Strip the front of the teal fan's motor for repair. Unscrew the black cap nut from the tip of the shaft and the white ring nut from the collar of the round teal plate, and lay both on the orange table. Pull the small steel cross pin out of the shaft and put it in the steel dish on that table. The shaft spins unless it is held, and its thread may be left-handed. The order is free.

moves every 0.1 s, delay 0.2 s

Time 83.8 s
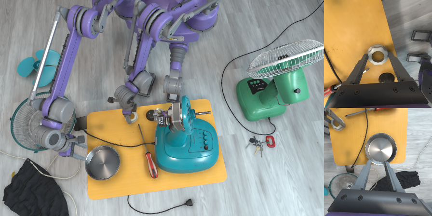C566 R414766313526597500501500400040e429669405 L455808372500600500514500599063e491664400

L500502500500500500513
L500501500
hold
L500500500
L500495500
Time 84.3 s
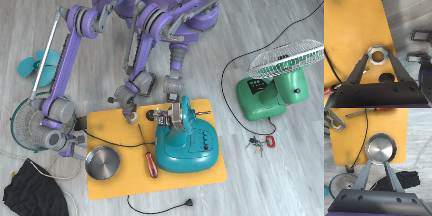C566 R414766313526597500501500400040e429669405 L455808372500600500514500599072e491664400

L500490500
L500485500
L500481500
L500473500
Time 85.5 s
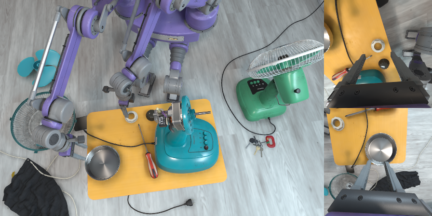C566 R414766313526597500501500400040e429669405 L455778372500600500514500599076e501640410

hold
hold
hold
hold
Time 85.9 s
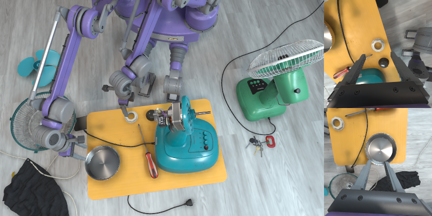C566 R414766313526597500501500400040e429669405 L455778372500600500515500599076e501640410

hold
hold
hold
hold
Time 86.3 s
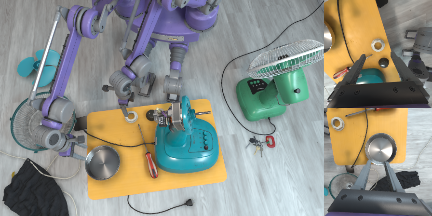C566 R414766313526597500501500400040e429669405 L455778372500600500515500599076e501640410

done
